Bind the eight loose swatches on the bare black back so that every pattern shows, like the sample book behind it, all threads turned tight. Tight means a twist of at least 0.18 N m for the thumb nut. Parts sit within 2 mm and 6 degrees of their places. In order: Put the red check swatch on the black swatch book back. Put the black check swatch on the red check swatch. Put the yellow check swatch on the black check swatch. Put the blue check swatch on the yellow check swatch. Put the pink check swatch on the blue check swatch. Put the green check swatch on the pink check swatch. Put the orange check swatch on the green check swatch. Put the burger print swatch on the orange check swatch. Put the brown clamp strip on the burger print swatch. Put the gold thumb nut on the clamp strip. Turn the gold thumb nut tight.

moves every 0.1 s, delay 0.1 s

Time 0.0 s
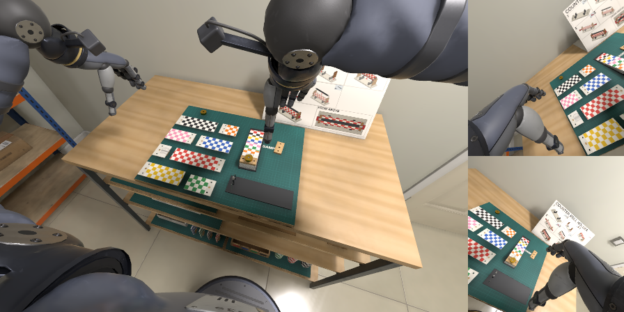C550 R520561332500600500530500595096t515488623i521606624m504606625r487607622l472604602e592519291 L431570362500600500470500405096t515512623i521394624m504394625r487393622l472396602e376567294 E517551

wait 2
Ri501500500r500489501l500498501
Ri502500500m501500500r500458494l502476507
Rm502500500r502437467l506446496
Rm502500500r503449447l507439468
Ri501500500r502476456l505461455
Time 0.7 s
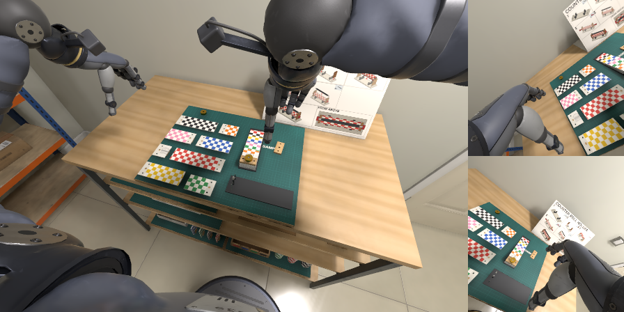C550 R520561332500600500530500595096t515488623i523605624m505606625r488563614l474577609e592519291 L431570362500600500470500405096t515512623i521394624m504394625r487393622l472396602e376567294 E517551

Rr501496479l501489465
Rl500501483
Rr500500498
Rr500501496l501500497
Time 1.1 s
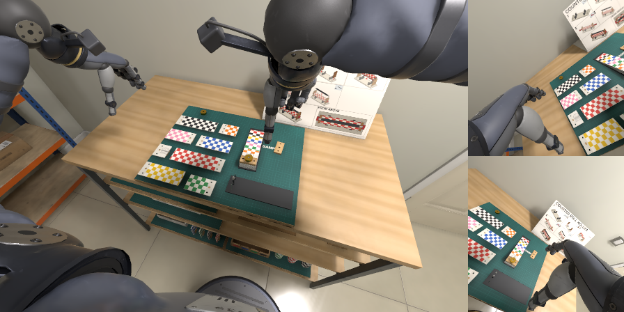C550 R520561332500600500530500595096t515488623i524605624m506606625r490539570l478539563e592519291 L431570362500600500470500405096t515512623i521394624m504394625r487393622l472396602e376567294 E517551

Li501500500r500511501l500502501
Rr500500498 Li502500500m501500500r500542494l502524507
Rr500500499 Li502500500m502500500r502564467l506554496
Lr503551448l507561468
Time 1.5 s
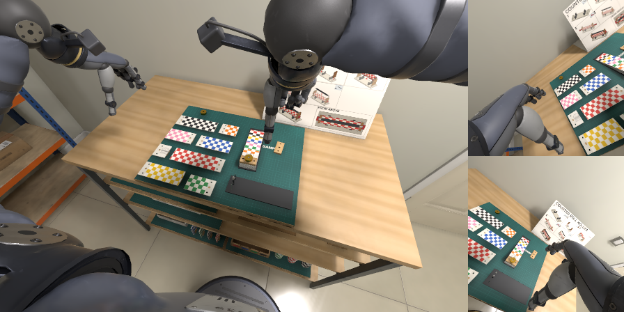C550 R520561332500600500530500595096t515488623i524605624m506606625r490540567l479539560e592519291 L431570362500600500470500405096t515512623i522395624m504394625r487409622l472402605e376567294 E517551

Lr502524456l505539455
Lr501504479l501511465
Ll500499483
Lr500500498
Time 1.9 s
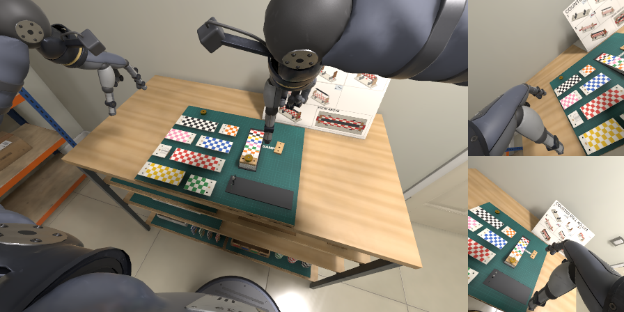C550 R520561332500600500530500595096t515488623i524605624m506606625r490540566l479539560e592519291 L431570362500600500470500405096t515512623i523394624m506394625r490461571l479462566e376567294 E517551

Lr500499496l501500497 B501500505
Lr500499496 B504500516
R500500500 Lr500500498 B508500533
R498500501 L498500501r500500499 B513501549
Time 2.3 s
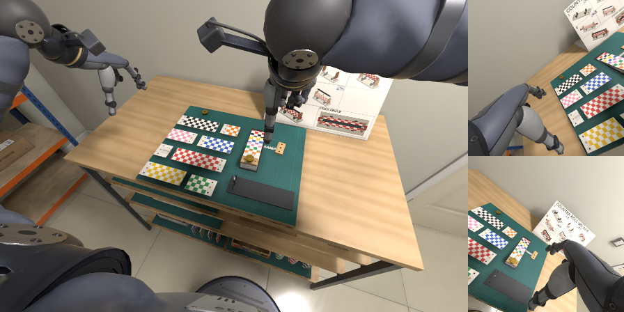C550 R520561332500600500530500595096t515488623i524605624m506606625r490540566l479539560e592519292 L431570362500600500470500405096t515512623i523394624m506394625r490460567l479461560e375567294 E517551

L497501501 B516501561
B517501567
B518501570
L500499498 B518501571
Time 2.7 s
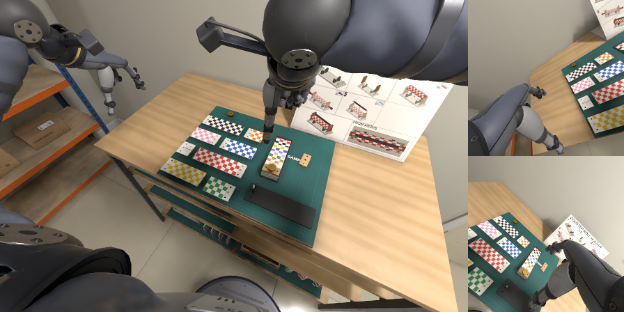C550 R520561332500600500530500595096t515488623i524605624m506606625r490540566l479539560e592518291 L431570362500600500470500405096t515512623i523394624m506394625r490460567l479461560e376568293 E517551

R500500499 B517501566
B515501557
R500500500 B512501544
L502500500 B507500529
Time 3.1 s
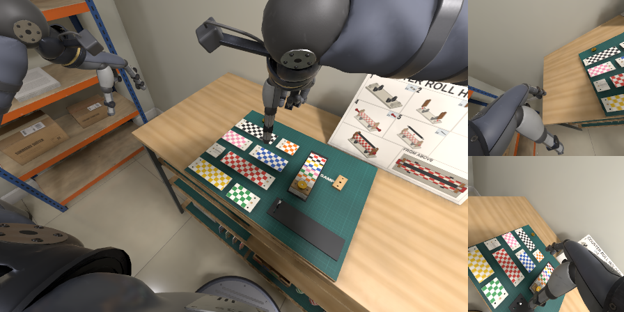C550 R520561332500600500530500595096t515488623i524605624m506606625r490540566l479539560e592518291 L431570362500600500470500405096t515512623i523394624m506394625r490460567l479461560e376568293 E517551

R502499498 B503500513
R503499497 L503498498
hold
hold
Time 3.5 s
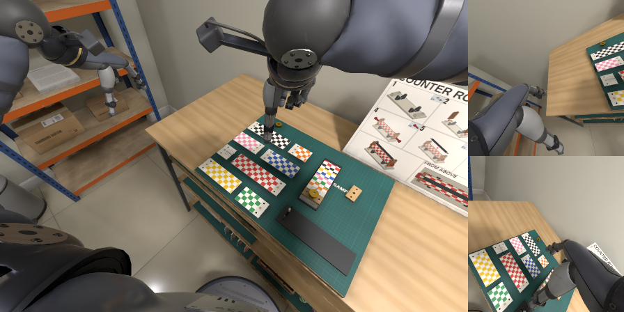C550 R520561332500600500530500595096t515488623i524605624m506606625r490540566l479539560e592519291 L431570362500600500470500405096t515512623i523394624m506394625r490460567l479461560e376567294 E517551

hold
hold
hold
hold
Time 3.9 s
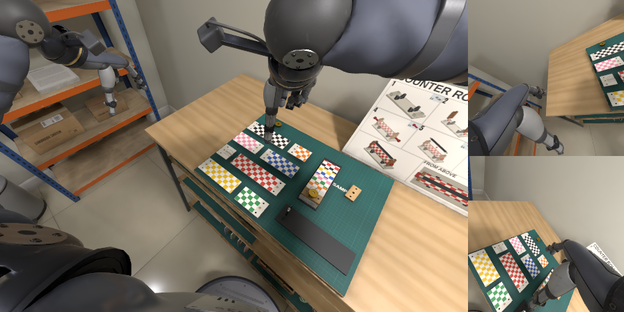C550 R520561332500600500530500595096t515488623i524605624m506606625r490540566l479539560e592519291 L431570362500600500470500405096t515512623i523394624m506394625r490460567l479461560e376567293 E517551

R501504500500493500500
R501510502500485500500i500498501
R502519503500472500500t500505501i500496501m500497500r500500499l500500499
R503527504500461500500t500503501i500497501
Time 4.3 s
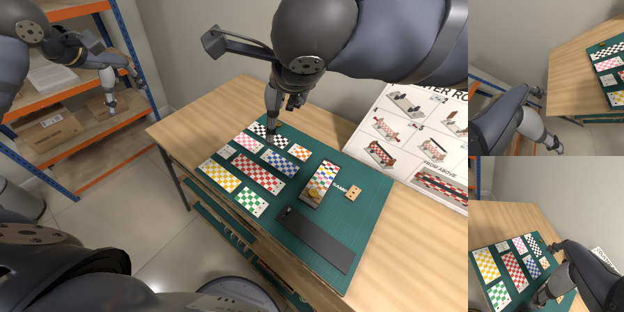C550 R520563332500600500520500598096t515488623i524605624m506606625r490540566l479539560e595521291 L431570362500600500470500405096t515512623i523394624m506394625r490460567l479461560e376567294 E517551

R503532504501454501500t500508502i500495501m500494500e535537486
R503533505501452501500t500502501i500498500m500496500
R503532505501452501500t500505501i500499500m500499500
R502531505501453501500t500500499i500500499m500498500
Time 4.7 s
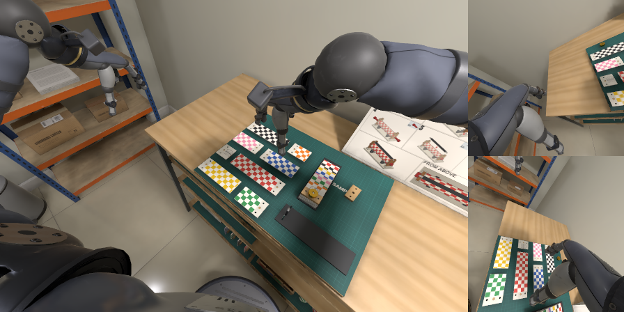C550 R521576334500600500458500591091t515494625i524599626m506601625r490540566l479539559e608536286 L431570362500600500470500405096t515512623i523394624m506394625r490460567l479461560e376567294 E517551

R502530505500455501500t500504501i500498500m500497500
R502530505500456501500t500499500i500499500m500498500r500500501l500500501
R502530505501456501500t500503500i500498500m500499500
R502530505501455501500t500512501i500494501m500495500r500501498l500500499
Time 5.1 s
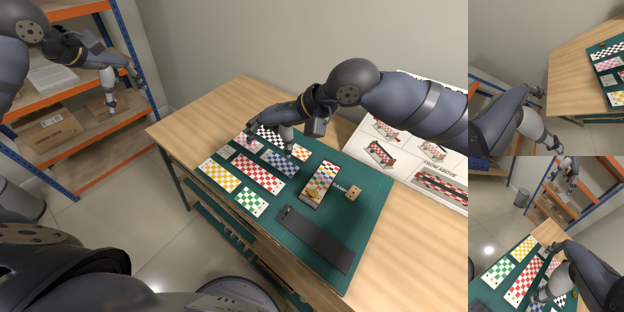C550 R522589336499600500411499546087t515496625i524598625m506598625r490540566l479539559e611551285 L431570362500600500470500405096t515512623i523394624m506394625r490460567l479461560e376567294 E517551

R502531505501453500500t500502499i500496500m500496500r500501500l501500500
R502532506501451500500t500499500i500499500m500498500
R502533506500451501500t500507500i500495500m500494500r500500499l500500499e462516522
R502533505500454501500t500499500i500501500m500499500r500499500l499500500e459511522
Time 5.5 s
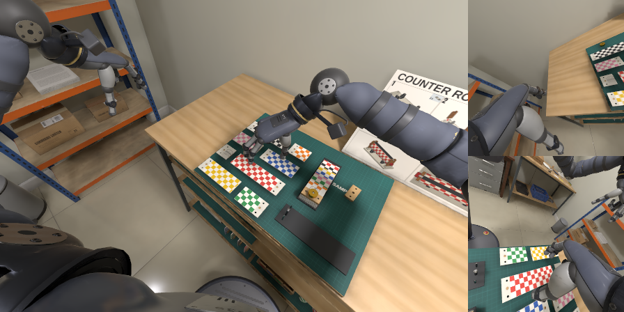C550 R523602338499600500402499479079t515501625i524594626m506595625r490541566l479539559e601563291 L431570362500600500470500405096t515512623i523394624m506394625r490460567l479461560e376567294 E517551

R502531504500460500500t500510500i500496500m500495500r500500499l500500499e461508518
R501529503501472500500t500498499i500499500m500499500r500500501l500500501e470508512
R501526502501484500500t500504500i500497500m500495500r499500500l501500500
R501523500t500496499i500501500m500499500r500500501l500500501
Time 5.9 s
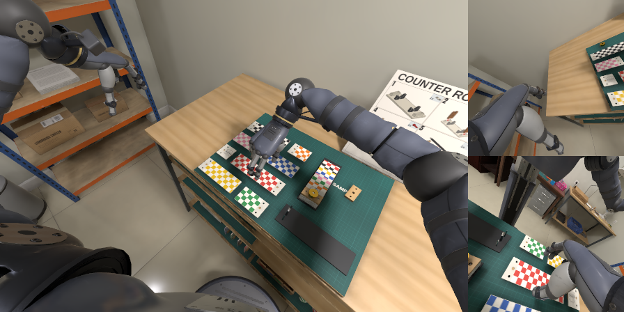C550 R523616340498600498429497430069t515507625i524591626m506590625r490540565l479539559e586567298 L431570362500600500470500405096t515512623i523394624m506394625r490460567l479461560e376567293 E517551

R501519500500498500500t500502500i500499500m500498500
R501514500t500511499i500495500m500494499r500500498l500500498
R500508500t500500499i500497500m501500500r500500501l501500500
R500504500m500501500r500500501
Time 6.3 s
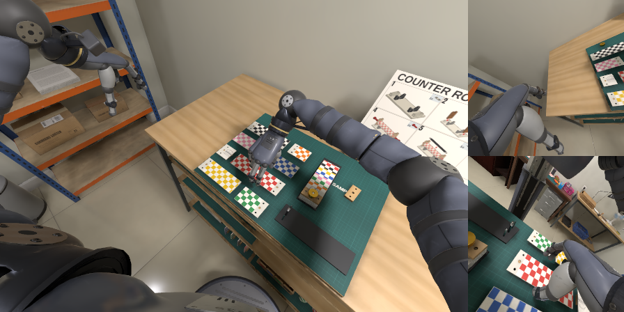C550 R524624340498600498433497425065t515508625i523589626m506587625r490540566l478539559e583571299 L431570362500600500470500405096t515512623i523394624m506394625r490460567l479461560e376567294 E517551

R500501500r500500501l500500501
Rt500497500m500501500
hold
R500500500
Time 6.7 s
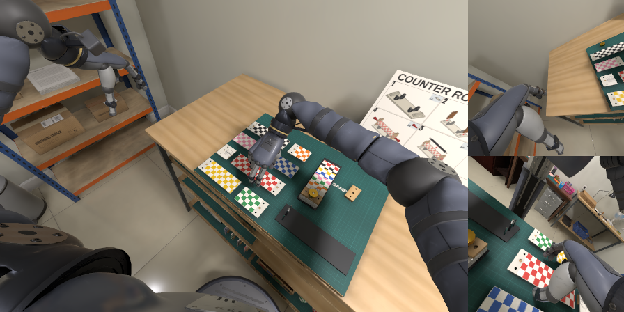C550 R524625340498600498433497426068t515505624i524588626m506588625r490540566l478539559e583572299 L431570362500600500470500405096t515512623i523394624m506394625r490460567l479461560e376567294 E517551

R500502500
R500505500
R500506500
R501505500
R501505500
